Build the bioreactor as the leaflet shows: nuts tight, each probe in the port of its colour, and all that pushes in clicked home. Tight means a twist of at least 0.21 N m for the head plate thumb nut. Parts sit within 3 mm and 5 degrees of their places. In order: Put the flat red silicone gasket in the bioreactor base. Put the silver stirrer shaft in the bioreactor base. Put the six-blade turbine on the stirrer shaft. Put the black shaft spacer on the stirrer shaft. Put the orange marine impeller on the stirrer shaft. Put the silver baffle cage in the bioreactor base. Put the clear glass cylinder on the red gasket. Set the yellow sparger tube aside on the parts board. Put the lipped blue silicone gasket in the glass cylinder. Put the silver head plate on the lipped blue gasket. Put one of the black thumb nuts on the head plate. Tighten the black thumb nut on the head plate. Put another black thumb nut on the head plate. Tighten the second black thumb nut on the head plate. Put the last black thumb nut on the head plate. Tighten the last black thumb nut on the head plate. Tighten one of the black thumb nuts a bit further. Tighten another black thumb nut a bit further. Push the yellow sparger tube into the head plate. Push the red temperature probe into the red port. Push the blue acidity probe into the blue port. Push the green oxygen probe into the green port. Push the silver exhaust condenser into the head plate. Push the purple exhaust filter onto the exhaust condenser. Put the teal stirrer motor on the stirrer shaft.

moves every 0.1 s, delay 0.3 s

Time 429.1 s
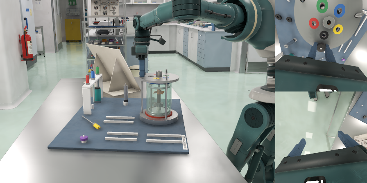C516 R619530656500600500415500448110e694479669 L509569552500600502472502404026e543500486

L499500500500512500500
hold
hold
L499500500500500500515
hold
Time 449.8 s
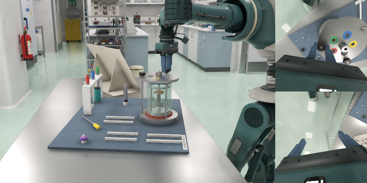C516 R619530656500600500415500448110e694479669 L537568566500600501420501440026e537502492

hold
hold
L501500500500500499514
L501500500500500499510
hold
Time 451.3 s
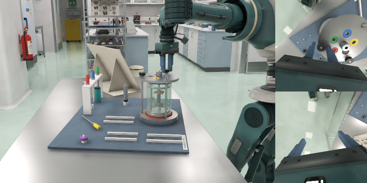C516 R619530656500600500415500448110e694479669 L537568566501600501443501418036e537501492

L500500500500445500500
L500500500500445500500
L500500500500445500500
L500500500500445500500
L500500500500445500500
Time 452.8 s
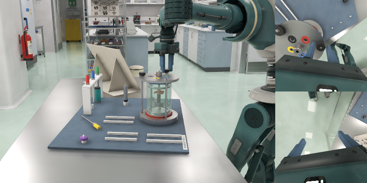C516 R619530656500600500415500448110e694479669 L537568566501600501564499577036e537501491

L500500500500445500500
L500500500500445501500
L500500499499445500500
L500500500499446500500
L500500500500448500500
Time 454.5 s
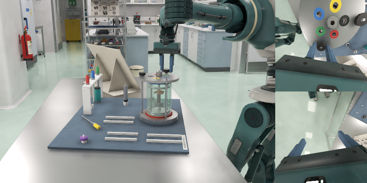C516 R619530656500600500415500448110e694479669 L537568566500600501408500539027e537501492

L500500500500505500500
L500501500500513500500
L500501500500526500500
L500501500500541500500
L500501500500551500500e500502499
L500501500500555500500
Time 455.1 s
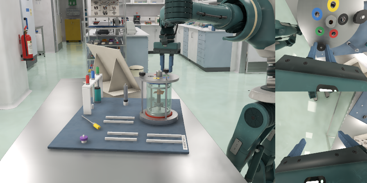C516 R619530656500600500415500448110e694479669 L537568566500600501414500551027e537501492

L500501500500556500500
L500501500500555500500
L500501500501555499500
L500501500501556499500
L500501500501556500500e501503498
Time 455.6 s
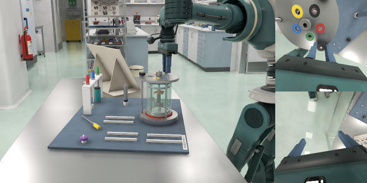C516 R619530656500600500415500448110e694479669 L537568566500600501491499600027e537502492

L500501500501555500500
L500500501501555500500
L500500501501555500500
L500500501501555499500
L500500501501555499500
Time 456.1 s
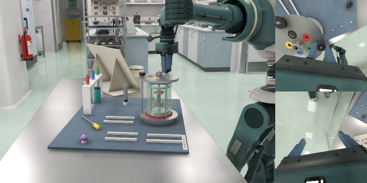C516 R619530656500600500415500448110e694479669 L537568566500600501586499551027e537502491

L500500501500555499500
L501500501500555499500
L501500501501555499500
L501500501501555499500
L501500500500555499500e500502498
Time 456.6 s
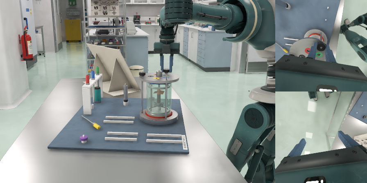C516 R619530656500600500415500448110e694479669 L537568566500600501593500463027e537502492

L501500500500555499500
L501500500500555499500
L501500500501556499500
L501500500501555499500
L501500500500555500500
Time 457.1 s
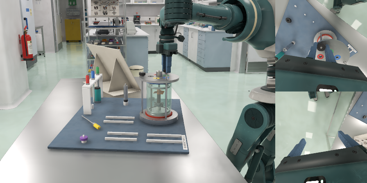C516 R619530656500600500415500448110e694479669 L537568566500600501518501402027e537502492

L501500500500555500500
L501500500501555499500e500504500
L501500500500548499500
L501500500500534500500
L501500500500519500500
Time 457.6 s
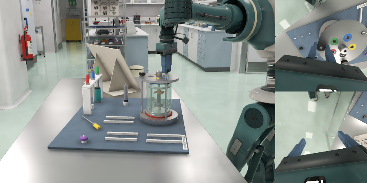C516 R619530656500600500415500448110e694479669 L537568566500600501426501433027e537502492

L501500500500508500500
hold
hold
L501500500500499500514
L501500500500499500510
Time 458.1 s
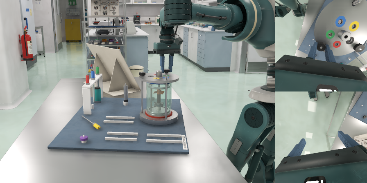C516 R619530656500600500415500448110e694479669 L537568566500600501404501472027e537502492

hold
hold
L499500500500499500500
L499500500500492500500
L500500500500482500500
L500500500500466500500
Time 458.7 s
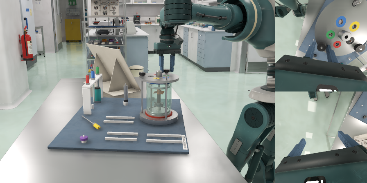C516 R619530656500600500415500448110e694479669 L537568566500600501404501471037e537502492

L500500499500452500500
L500500499500446500500
L500500500500445500500
L500500500500445500500
L500500500500445500500
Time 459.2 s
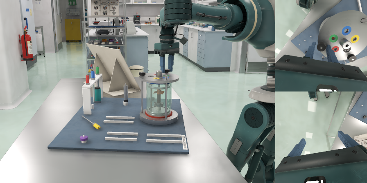C516 R619530656500600500415500448110e694479669 L537568566501600501435501424037e537502491

L500500500499445500500
L500500500499445500500e499504500
L500500500500445500500
L500500500500445500500
L500500500500445500500
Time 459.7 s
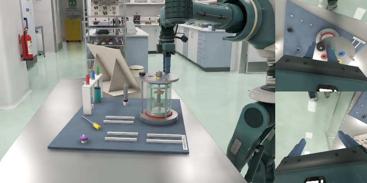C516 R619530656500600500415500448110e694479669 L537568566501600501531500405037e537502492

L500500501500445500500
L500500500499445500500
L500500500499445500500
L500500500500445501500
L500500500500445501500
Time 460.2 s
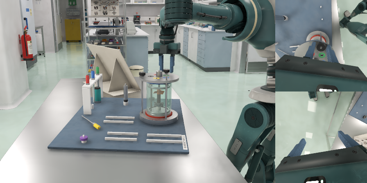C516 R619530656500600500415500448110e694479669 L537568566501600501599499486037e537502492

L500500500500445500500e500504501
L500500500500445500500
L500500500499446500500
L500500500499446500500
L500500500500445500500
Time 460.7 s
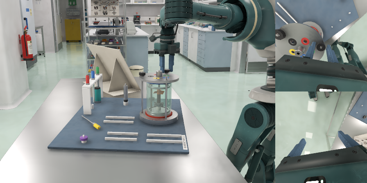C516 R619530656500600500415500448110e694479669 L537568566501600501571499570037e537502491

L500500500500445500500
L500500500500445500500
L500500500499445500500
L500500500499445500500
L500500500500447500500
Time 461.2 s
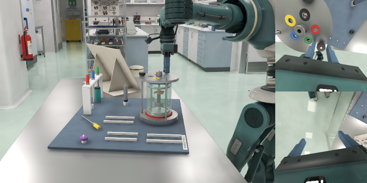C516 R619530656500600500415500448110e694479669 L537568566501600501478499598037e537501491

L500500500500459500500
L500500500500474500500e500504500
L500500500500487500500
L500500500
hold
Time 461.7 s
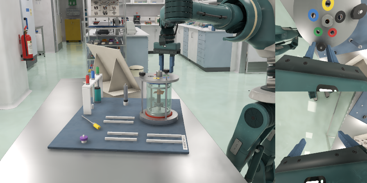C516 R619530656500600500415500448110e694479669 L537568566501600501410500543037e537502491

hold
L500500500500500500463
hold
hold
hold
hold
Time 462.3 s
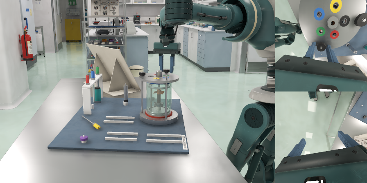C516 R619530656500600500415500448110e694479669 L537568566501600501408500539028e537502491

hold
L500500500500505500500
L500500500500513500500
L500501500500526500500
L501501500500541500500
L501501500500551500500
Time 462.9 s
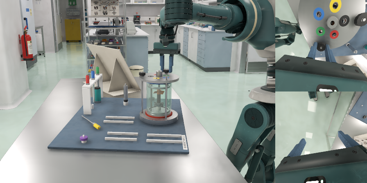C516 R619530656500600500415500448110e694479669 L537568566501600501410500544027e537502491

L500501500500555500500
L500501500500555500500
L500501500500555500500
L500500500500555499500
L501500500501555499500
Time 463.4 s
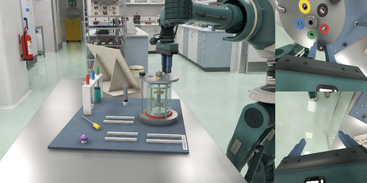C516 R619530656500600500415500448110e694479669 L537568566500600501471499596027e537502492

L501500500501555500500e501503498
L500500500501555500500
L500500500501555499500
L500500500501555499500
L501500500501556499500
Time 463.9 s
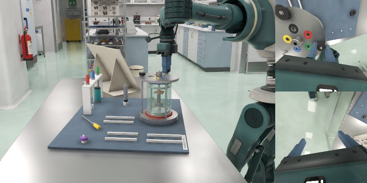C516 R619530656500600500415500448110e694479669 L537568566500600501566499575027e537502492

L501500500500556499500
L501500500500555499500
L501500500501555499500
L501500500501555499500
L501500500500555499500
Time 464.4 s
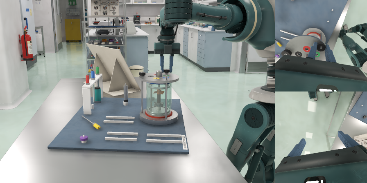C516 R619530656500600500415500448110e694479669 L537568566500600501598500483027e537502492

L501500500500555500500e499505501
L501500500500555500500
L501500500500555499500
L501500500500555499500
L501500500500555499500
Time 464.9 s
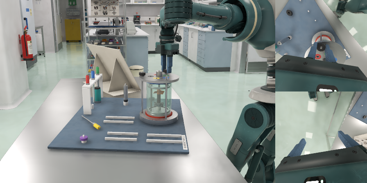C516 R619530656500600500415500448110e694479669 L537569566500600501528501404027e537502491

L501500500501555500500
L501500500501555499500
L501500500500556499500
L501500500500548499500
L501500500500534499500
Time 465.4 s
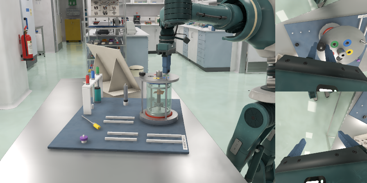C516 R619530656500600500415500448110e694479669 L537569566500600501441501419027e537502492

L501500500500519499500
hold
L501500500500502499500
hold
hold
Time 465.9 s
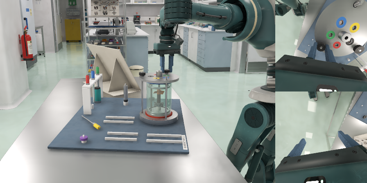C516 R619530656500600500415500448110e694479669 L537569566500600501404500471027e537502492

L501500500500500499515
hold
L500500500
hold
L499496500
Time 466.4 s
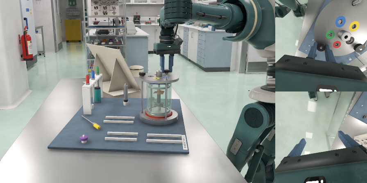C516 R619530656500600500415500448110e694479669 L537569566501600501404501472035e537502492

L500488500
L500479500500497501500e502502497
L500472501501492501500
L499476504500487500500
L498487507500483499500
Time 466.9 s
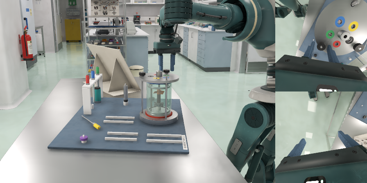C516 R619530656500600500415500448110e694479669 L537565566501600501404501471042e537502491

L496500514500479500500
L494510522500474500500
L492519530500469500500
L490526536500464500500
L490531539500463500500
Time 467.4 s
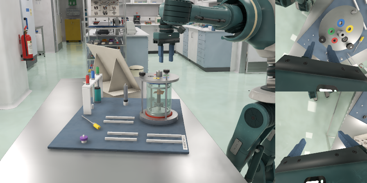C516 R619530656500600500415500448110e694479669 L536558570500600501417501444042e533505496

L490534540500463500500
L490534540500463501500
L489534540500463501500
L490534540501463501500
L490535540501463501500e499524538
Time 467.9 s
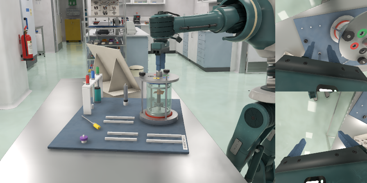C516 R619530656500600500415500448110e694479669 L530573590501600501469501405042e524521517

L490536538500463501500e501521537
L490537536500463501500
L492538528501468501500
L495539516501476500500
L498534505501485500500
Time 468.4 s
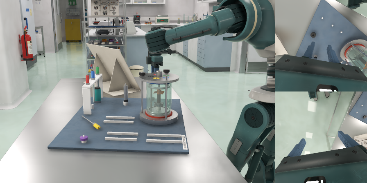C516 R619530656500600500415500448110e694479669 L524594613501600501543500410042e524534538

L499526501501493501500
L499516500
hold
hold
hold
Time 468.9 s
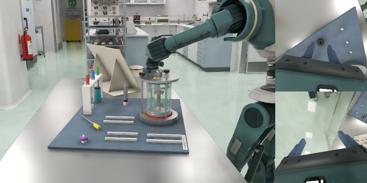C516 R619530656500600500415500448110e694479669 L523610617501600502565501424042e527541543

L500500500
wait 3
L499507500
L499514499499500500500
L500517499
L500515500500500500500
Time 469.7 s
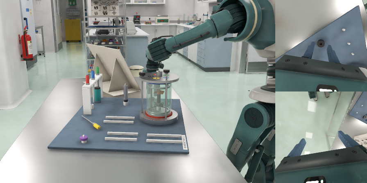C516 R619530656500600500415500448110e694479669 L523611617500600502565501424042e527541543

L500509500
hold
hold
L500500500500500500460
L500500500500500500460
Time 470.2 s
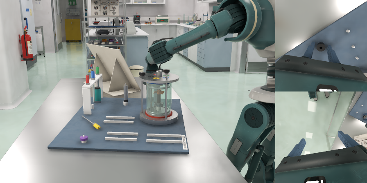C516 R619530656500600500415500448110e694479669 L523617617500600501565501424042e528544544

L500500500500500500460
hold
hold
hold
L500498500
L500491500500499500500
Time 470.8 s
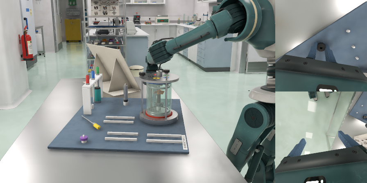C516 R619530656500600500415500448110e694479669 L523617617500600501565501424027e528544544

L499482500500497500500
L499470500500494500500
L500459500500490500500
L500451500500487500500
L500448499500485500500
L501447496500484499500
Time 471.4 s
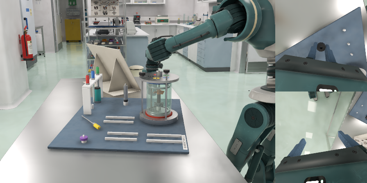C516 R619530656500600500415500448110e694479669 L523605617500600502571501430027e526539542

L501449491499484499500
L502453482499483500500
L503458473500483500500
L504467463500483500500
L505474456499483499500
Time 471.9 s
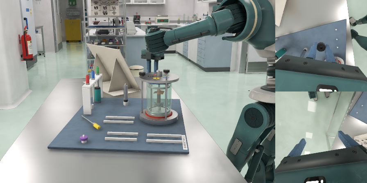C516 R619530656500600500415500448110e694479669 L523577613500600502588501453027e523530538

L507481452499484499500
L507486450500485500500
L506489448500485500500
L506490448500485499500
L507489449500485499500
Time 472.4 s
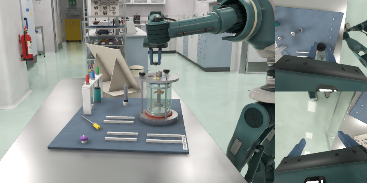C516 R619530656500600500415500448110e694479669 L526564589499600502598501482027e525518515

L507489449499485499500e534460452
L506488448499486500500e541463455
L506489448500486500500e548467457
L507490449500485500500
L507491449500485499500
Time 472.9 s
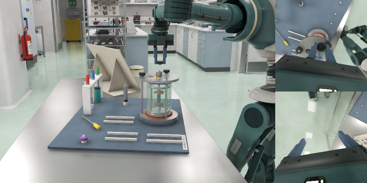C516 R619530656500600500415500448110e694479669 L530558562499600501600501509027e541497488

L506494453499486499500
L505499461499487500500
L503509475500489500500
L501518487500492500500e509501496
L500521495
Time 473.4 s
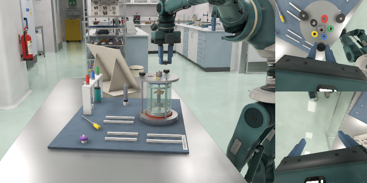C516 R619530656500600500415500448110e694479669 L533555537499600501594500535027e568485472

L500518499
L500510500
hold
hold
L500500500
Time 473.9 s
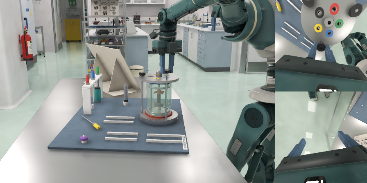C516 R619530656500600500415500448110e694479669 L534563533499600501591500542027e569485471

L500500500500499500500
hold
L500500500500500500500
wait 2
L500501500
L500503499
L500505499500500499500
L500505499
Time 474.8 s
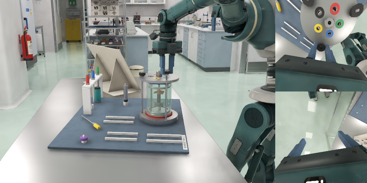C516 R619530656500600500415500448110e694479669 L534563533499600501591500542027e569485471

L500505500
L500505500
L500505500
L500505500
L500505500
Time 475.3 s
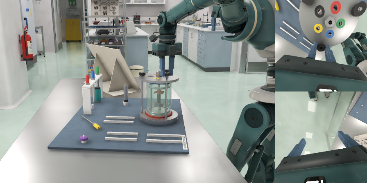C516 R619530656500600500415500448110e694479669 L534566533500600501591499542027e568486472

L500505500
L500504500
L500500500
hold
hold
